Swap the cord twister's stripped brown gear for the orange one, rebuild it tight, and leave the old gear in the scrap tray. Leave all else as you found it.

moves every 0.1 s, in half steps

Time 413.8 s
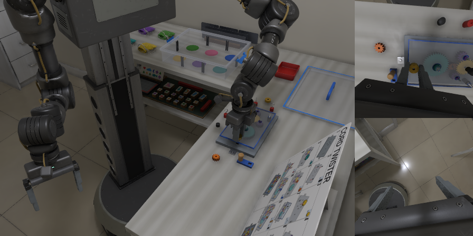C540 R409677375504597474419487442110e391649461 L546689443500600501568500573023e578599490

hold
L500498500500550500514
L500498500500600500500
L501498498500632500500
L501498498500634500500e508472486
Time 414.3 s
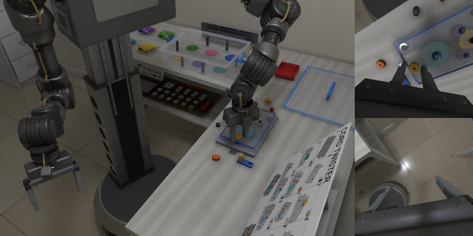C540 R409677375504597474419487442110e391649461 L546688443500600500598500519037e578597488

L500500500500634500500
L500500500500632500500
L499500502500636500500e505474485
L499500502500636500500
L500500500500634500500
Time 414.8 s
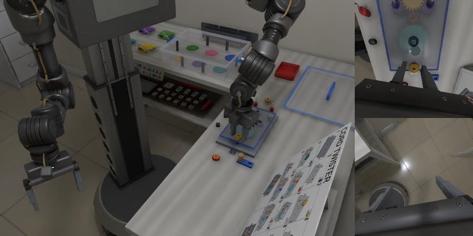C540 R409677375503597474419487442110e391649461 L546688443500600500568500426037e579590485

L500500500500632500500e502472481
L500500500500634500500
L500498500500632500500
L500500500500632500500
L500500500500634500500e497468477
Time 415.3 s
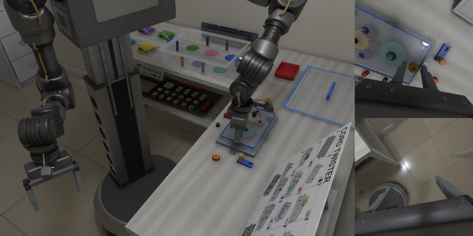C540 R409677375504597474419487442110e391649461 L546689443500600500454500411037e579584480

L500500500500636500500
L500498500500636500500
L500500500500634500500
L500500500500634500500e498488490
L500500500500636500500e500500500
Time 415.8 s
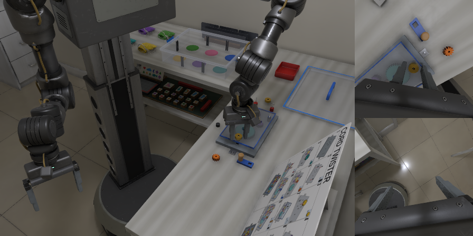C540 R409677375504597474419488442110e391649461 L546689443500600500400500503037e578578475

L500500500500634500500
L500500500500634500500e501502503
L500500500500634500500e500502500
L500500500500632500500e501504503
L500500500500634500500
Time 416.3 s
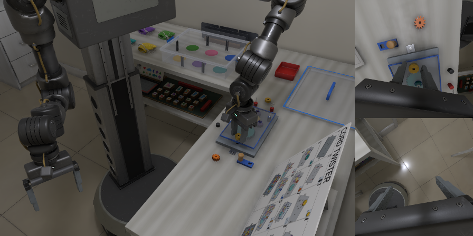C540 R409677375504597474419487442110e391649461 L546689443500600500459500591037e578578476

L500500500500636500500
L500500500500628500463
L498498499500584500500
L500498500500538500500
hold
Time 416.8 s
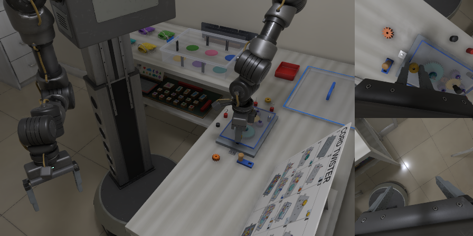C540 R409677375504597474419487442110e391649461 L546689443500600500530500596024e577574472

hold
hold
L500500500500490500500
L500500500500450500500
L500500500500404500500
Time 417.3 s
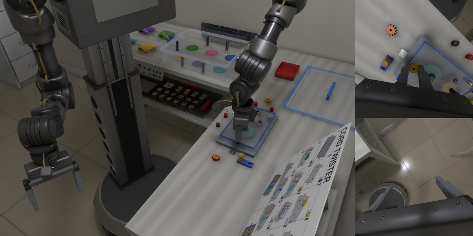C540 R409677375504597474419487442110e391649461 L546689443500600500510500600023e577575473

L500500500500374500500
L500500500500366500500
L500500500500366500500
L500500500500366500500
L500500500500366500500e504524521
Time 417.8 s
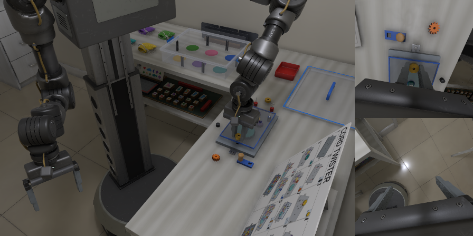C540 R409677375504597474419487442110e391649461 L546688443500600500415500553023e579582479

L498500499500366500500
L498500499500366500500
L498500499500366500500
L498500499500366500500
L498500499500368500500e499524517
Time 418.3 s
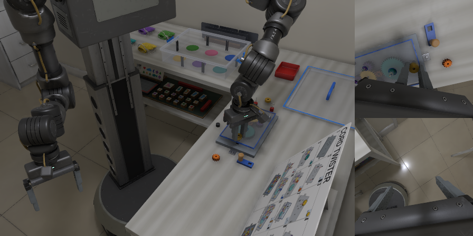C540 R409677375503597474419487442110e391649461 L546688443500600500415500447023e579589484

L498500499498366499500
L498500499498366499500
L498500499500368500500
L498500499500366500500e495522511
L498500499500366500500e498512505
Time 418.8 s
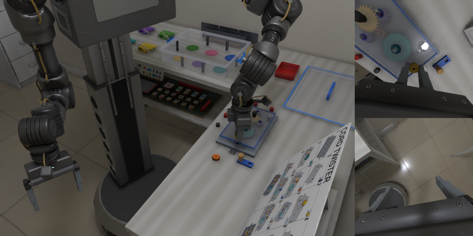C540 R409677376503597474419487442110e391649461 L546688443500600500511500401023e579595488

L498500499500366500500e499504502
L498500499500366500500e499504502
L498500499500366500500e500498500
L498500499500366500500e500500500
L498498499500366500500e501496498
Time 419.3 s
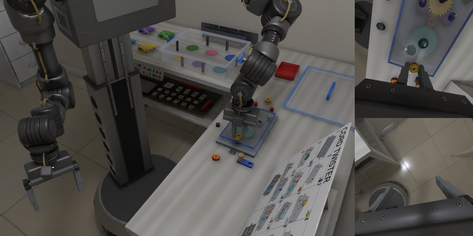C540 R409677375503597474419487442110e391649461 L546688443500600500590500456023e578595488

L498498499500366500500e500500500
L498498499500366500500e502494496
L498498499500368500500
L498498499500374500500
L498498499500416500500
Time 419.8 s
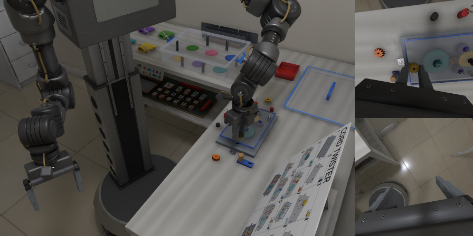C540 R409677375503597474419487442110e391649461 L546688443500600500574500568023e578597489

L498498499500462500500
hold
hold
hold
L500498500500550500514e504484491
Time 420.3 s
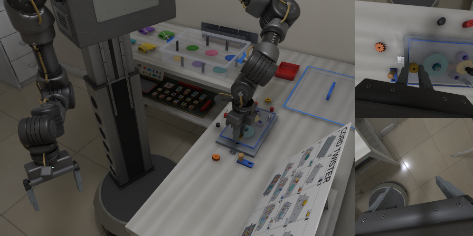C540 R409677375503597474419487442110e391649461 L546688443500600500569500573023e578598489

L500498500500600500500
L498500499500632500500
L498500499500634500500e507474485
L500500500500634500500
L502498501500634500500
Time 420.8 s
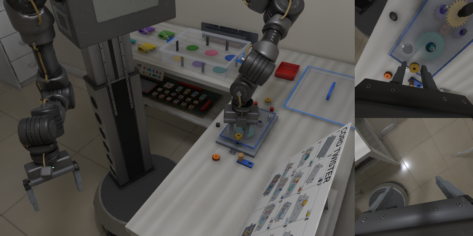C540 R409677375503597474419487442110e391649461 L545688443500600500599500486037e579592486

L500498500500636500500e503472484
L500500500500634500500
L500500500500634500500
L502502501500634500500e502472481
L500500500500636500500
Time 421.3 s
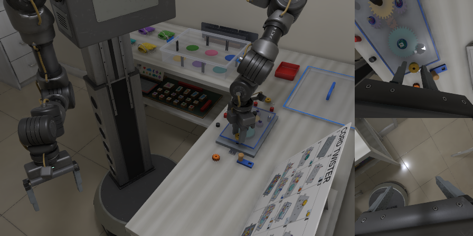C540 R409677375504597474419487442110e391649461 L546688443500600500519500402037e579586482

L500498500500634500500
L498498499500634500500e496470479
L500500500500634500500
L500500500500634500500
L499500502500634500500e499484488
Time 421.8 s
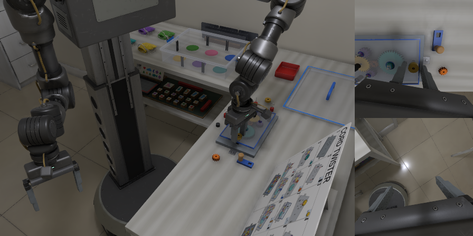C540 R409677375504597474419487442110e391649461 L545688443500600500420500441037e579579476

L500498500500634500500
L500500500500634500500e500500500
L501500498500634500500e501502503
L501502503500634500500e502504505
L500500500500634500500e501502503
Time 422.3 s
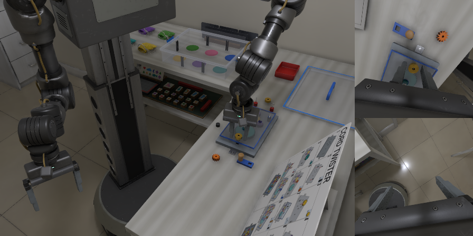C540 R409677375504597474419487442110e391649461 L546688443500600500407500536037e578578476

L500498500500634500500
L500500500500634500500e500500500
L500500500500636500500
L499500502500634500500
L500500500500626500463
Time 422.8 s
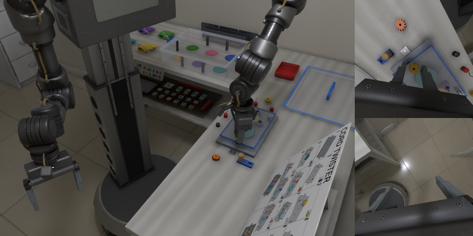C540 R409677375503597474419487442110e391649461 L546688443500600500503500600037e578576474

L500500500500582500500
L500500500500538500500
hold
L500500500500492500500
L498500499500450500500
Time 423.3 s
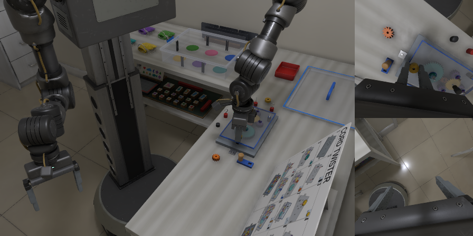C540 R409677375503597474419487442110e391649461 L546688443500600500528500596023e577574472

L498498499500402500500
L498498499500374500500
L500498500500366500500
L500498500500366500500
L500498500500366500500
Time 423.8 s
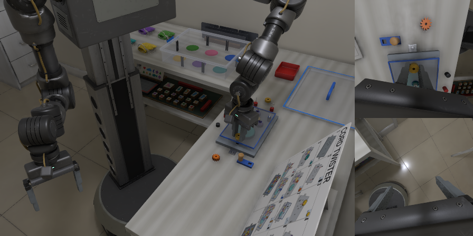C540 R409677375503597474419487442110e391649461 L546688443500600500429500570023e579581478

L498498499500366500500
L498498499500368500500
L498498499500366500500
L498498499500366500500e502524521
L498498499498364499500
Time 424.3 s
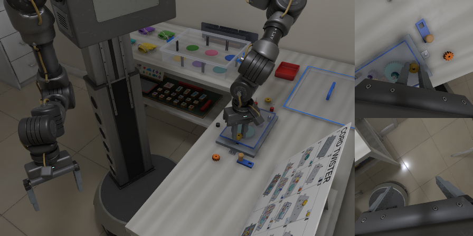C540 R409677375503597474419487442110e391649461 L546688443500600500406500467023e579588483

L498498499498366499500
L498498499498364499500
L498498499500366500500e498522514
L498498499500368500500
L498498499500368500500
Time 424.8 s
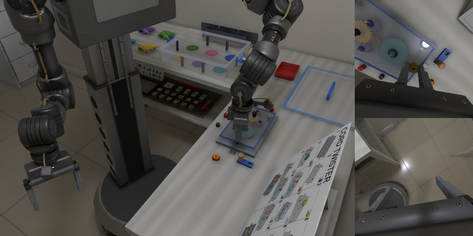C540 R409677375503597474419487442110e391649461 L546688443500600500478500402023e579594487

L498498499500366500500e498508505
L498498499500366500500e501500503
L498498499500364500500e501498498
L498498499500368500500e500500500
L498498499500368500500e501498498
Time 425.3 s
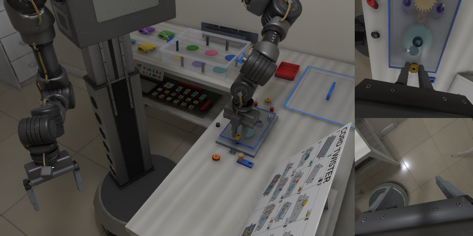C540 R409677375503597474419487442110e391649461 L546688443500600500585500447023e579595488

L498498499500368500500e501496498
L498498499500366500500
L498498499500366500500e500498500
L498498499500366500500
L498498499500374500500e498506504
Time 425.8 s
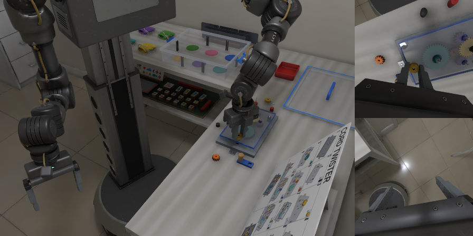C540 R409677375503597474419487442110e391649461 L546688443500600500585500553023e578596488

L498498499500414500500
hold
hold
hold
L498498499500550500514
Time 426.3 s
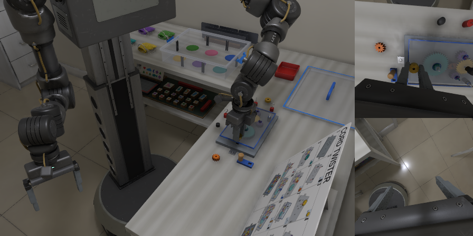C540 R409677375503597474419487442110e391649461 L546688443500600500569500572023e578597489

L498498499500600500500
L500498500500632500500
L500500500500632500500e507472485
L501500503500634500500
L500500500500632500500
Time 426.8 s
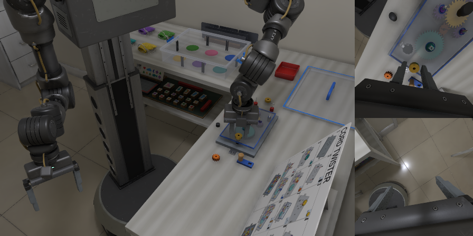C540 R409677375503597474419487442110e391649461 L546688443500600500597500474037e579592486

L500500500500632500500
L500500500500634500500e502474481
L500498500500636500500
L500498500500634500500
L500500500500632500500e500470480
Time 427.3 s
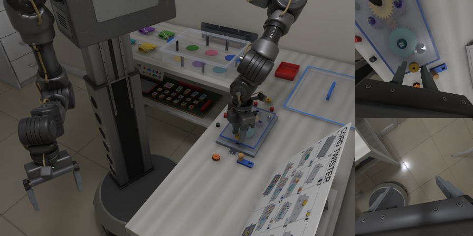C540 R409677375504597474419487442110e391649461 L546688443500600500519500402037e580586482

L500500500500632500500
L500500500500634500500
L500500500500634500500e496472479
L500500500500634500500
L500498500500632500500e499482488
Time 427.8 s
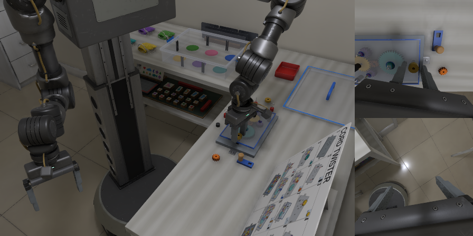C540 R409677375504597474419487442110e391649461 L545688443500600500420500440037e579579476

L500498500500634500500
L501500503500636500500e500500500
L500500500500634500500
L500500500500634500500e501502503
L501500498500636500500e501502503
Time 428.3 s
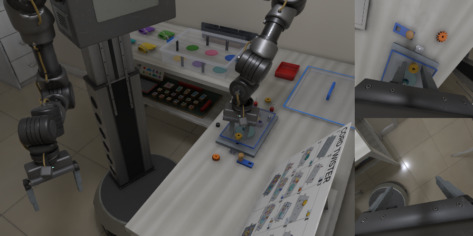C540 R409677375504597474419487442110e391649461 L546688443500600500411500547037e578577475

L499500502500634500500e501504503
L500500500500632500500e501502503
L500500500500634500500
L500500500500636500500
L500500500500628500463
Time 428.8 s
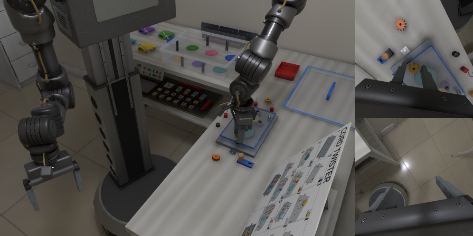C540 R409677375503597474419487442110e391649461 L546688443500600500503500600037e578576474

L498500499502584501500
L500500500502536501500
L500500500500508500500
L500500500500492500500
L500500500500450500500
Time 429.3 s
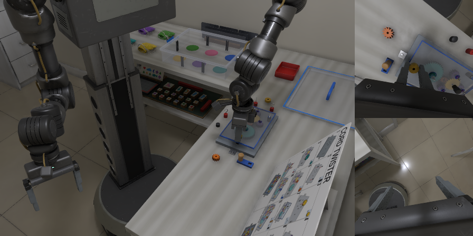C540 R409677375503597474419487442110e391649461 L546688443500600501525500597025e577574472

L500498500500402500500
L500498500500374500500
L500498500500368500500
L500498500500366500500
L500498500500368500500
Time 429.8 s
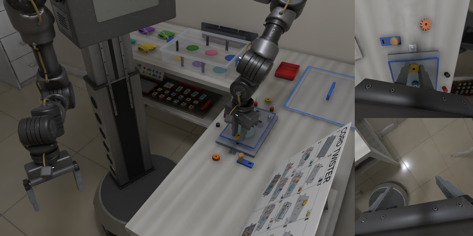C540 R409677375503597474419487442110e391649461 L546688443500600500429500570025e579581478

L500498500500368500500
L500498500500366500500
L499498502500366500500
L499498502500366500500e500522515
L499498502500368500500
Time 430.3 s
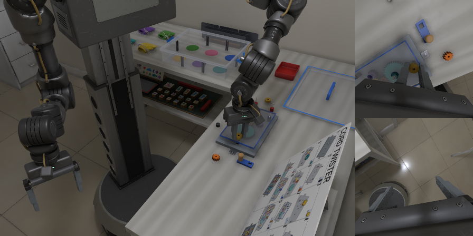C540 R409677375503597474419487442110e391649461 L546688443500600500403500477025e580588483

L497498501500368500500
L497498501500366500500
L497498501500366500500
L497498501500366500500
L497498501500366500500
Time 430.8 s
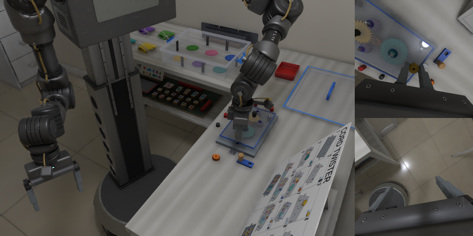C540 R409677375503597474419487442110e391649461 L546688443500600500489500401025e579594488

L497498501500366500500e497506501
L498498499500366500500e500498496
L498498499500366500500e501492492
L498498499500368500500e499500497
L498498499500366500500e500494496
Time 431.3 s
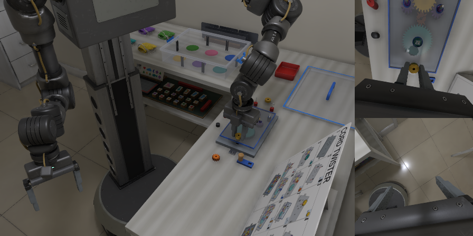C540 R409677375503597474419487442110e391649461 L546688443501600500578500438025e579595488

L498498499500368500500e500498500
L498498499500366500500e500500500
L498498499500364500500e502500501
L498498499500364500500
L498498499500376500500
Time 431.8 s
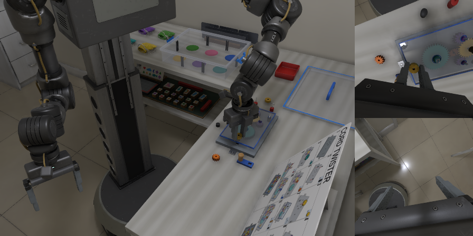C540 R409677375503597474419487442110e391650461 L546688443500600501590499544025e579596488

L498498499498416499500
hold
L500498500500492500500
hold
hold
hold
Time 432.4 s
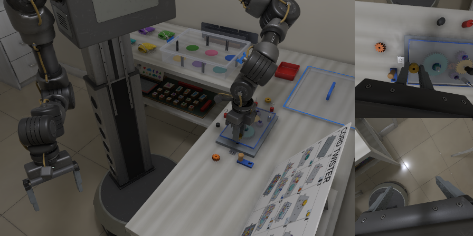C540 R409677375503597474419487442110e391650461 L546688443500600501568500573024e578598489

L500498500500550500512e505484494
L501498498500600500500
L501498498500630500500
L498498499500634500500
L499500502500634500500e505472485
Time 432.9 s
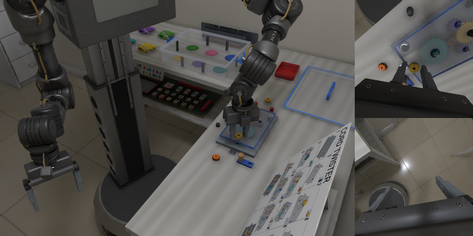C540 R409677375504597474419487442110e391649461 L546688443500600500600500507036e579594487

L500500500500634500500
L500500500500634500500
L500500500500634500500
L500498500500634500500e502472481
L500500500500634500500
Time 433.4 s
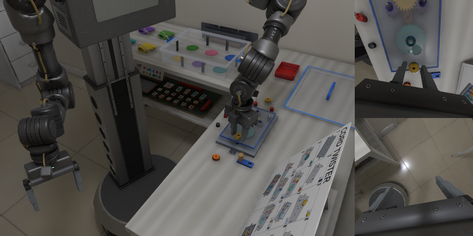C540 R409677375504597474419487442110e391649461 L546688443500600500551500414036e580587483

L500500500500636500500
L499500502500634500500e499468478
L500500500500634500500
L500498500500634500500
L500500500500632500500
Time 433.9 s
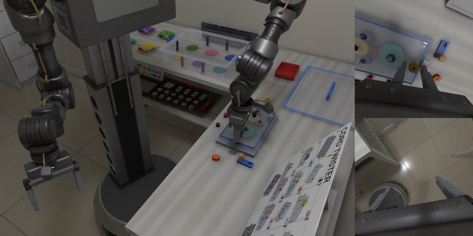C540 R409677375504597474419487442110e391649461 L546688443500600500453500412036e579580478

L500500500500634500500
L500500500500632500500e496490489
L500500500500624500463e501502503
L500500500500582500500
L502500501500536500500
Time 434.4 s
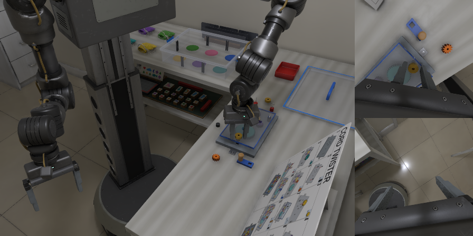C540 R409677375504597474419487442110e391649461 L545688443500600500400500499034e579578476

hold
L499500502500492500500
L499500502500450500500
L497498501500404500500
L497498501500374500500
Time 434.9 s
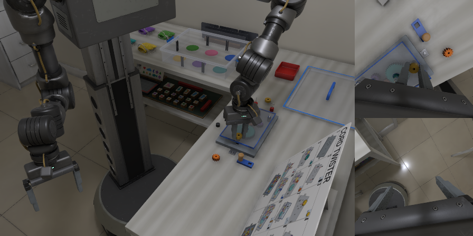C540 R409677375503597474419487442110e391649461 L546688443500600500402500478023e579580478

L497498501500366500500
L497498501500364500500
L497498501500364500500
L497496501500364500500
L497496501500364500500e498522514
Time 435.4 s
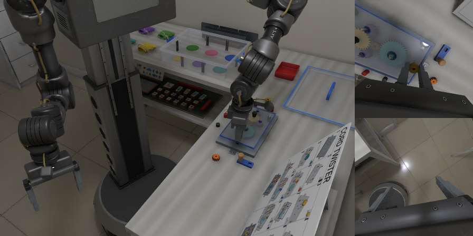C540 R409677375503597474419487442110e391649461 L546688443500600500477500403023e580588483

L497496501500366500500
L498496499500366500500
L496496498500366500500
L496496498500366500500e497522512
L498494499500366500500
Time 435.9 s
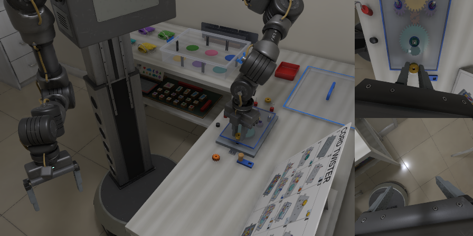C540 R409677375503597474419487442110e391649461 L546688443500600500570500429023e579594487

L498494499500364500500e499504502
L498494499500366500500e499502502
L498494499500366500500e502490495
L498494499500366500500
L500498500500374500500e498506504
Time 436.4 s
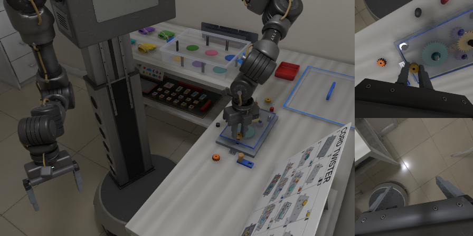C540 R409677376504597474419487442110e391649461 L546687443500600500590500543023e579594487

L500500500500416500500
L500500500500462500500
hold
hold
L487484499500518500500
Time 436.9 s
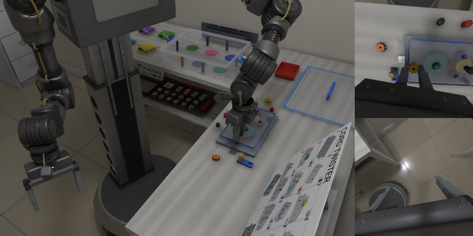C540 R409677375504597474419487442110e391649461 L546687443500600500568500573023e579595488

L472470499500540500500e503472477
L446474498499574502500e495466458
L431492498500600500500e482478448
L422510498500614500500e467498446
L420520497500618500500e461508445
